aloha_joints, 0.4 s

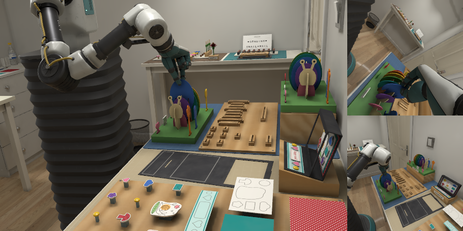R joints 13 35 114 73 -91 -59, 441 -248 159, 22 5 -97, 15 99 9, 0, tips 15 40 124, 23 53 125, 5 53 125, -10 43 56, -22 42 51. Torso joints 456. Base. Camera 605 -1265 383, -18 93 -31, 98 16 -9
[0.231, 0.603, 1.988, 1.279, -1.596, -1.037, 0.00, 0.015, 0.040, 0.124, 0.023, 0.053, 0.125, 0.005, 0.053, 0.125, -0.010, 0.043, 0.056, -0.022, 0.042, 0.051, 0.456, 0.000, 0.000, 0.000]

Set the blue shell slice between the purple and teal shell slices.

[0.219, 0.587, 1.969, 1.261, -1.589, -1.063, 0.00, 0.018, 0.057, 0.118, 0.021, 0.043, 0.121, 0.006, 0.047, 0.121, -0.011, 0.043, 0.056, -0.022, 0.042, 0.051, 0.456, 0.000, 0.000, 0.000]
